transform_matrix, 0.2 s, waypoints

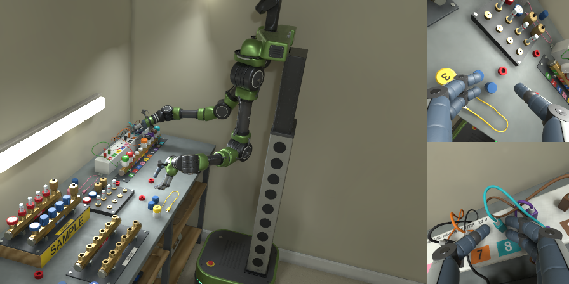R 769 -111 102, 76 5 -64, -17 -95 -27, 22, tips 0 -20 146, 12 19 146, -12 19 146. L 398 454 143, 58 0 -82, 53 -76 37, 50, tips 0 34 146, 12 -33 147, -12 -33 146. Base. Camera -161 2007 1119, 18 -89 -41, -96 -24 10
right matrix: 0.622 -0.166 0.765 0.769 -0.310 -0.950 0.046 -0.111 0.719 -0.266 -0.642 0.102; gripper: 0.022; thumb: 0.000 -0.020 0.146; index: 0.012 0.019 0.146; middle: -0.012 0.019 0.146
left matrix: 0.624 0.528 0.577 0.398 0.645 -0.764 0.002 0.454 0.442 0.371 -0.817 0.143; gripper: 0.050; thumb: 0.000 0.034 0.146; index: 0.012 -0.033 0.147; middle: -0.012 -0.033 0.146
base: 0.000 0.000 0.000

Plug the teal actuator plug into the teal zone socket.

right matrix: 0.626 -0.169 0.761 0.750 -0.311 -0.949 0.045 -0.117 0.715 -0.265 -0.647 0.130; gripper: 0.029; middle: -0.012 0.033 0.149
left matrix: 0.627 0.522 0.578 0.399 0.637 -0.771 0.005 0.454 0.448 0.365 -0.816 0.144; middle: -0.012 -0.033 0.147
